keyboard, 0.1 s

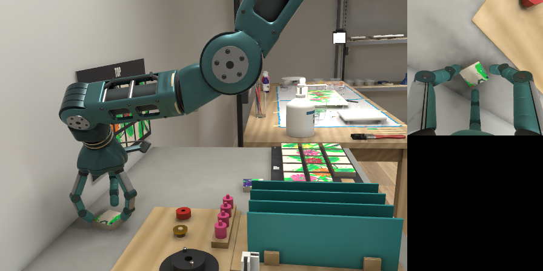R -214 333 656, -1 100 0, 1 0 -100, 63, tips 0 -40 152, 34 20 152, -35 20 153. Base. Camera 366, -1 27 96, 100 5 0

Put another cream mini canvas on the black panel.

> f4
